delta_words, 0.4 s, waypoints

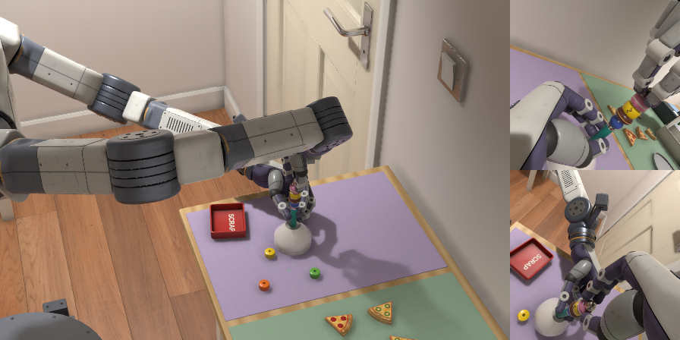R 67 1007 1197, 0 100 -1, -25 1 97, 16, tips 14 29 124, 24 58 126, 7 61 125, -10 43 56, -22 42 51. L 65 1098 1204, 10 21 -97, -99 0 -10, 6, tips 15 -35 125, 24 -56 126, 6 -57 125, -10 -43 56, -22 -42 51. Camera 1973, -1 63 77, 100 1 0

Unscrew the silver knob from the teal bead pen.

R left 2 up 1 away 1 tipaway 1 cw 48 open 6t501500500i499508499m500505499r500496506l501498508 L right 0 tipaway 0 close 6t501482494i498512495m499507497r500500500l500500500
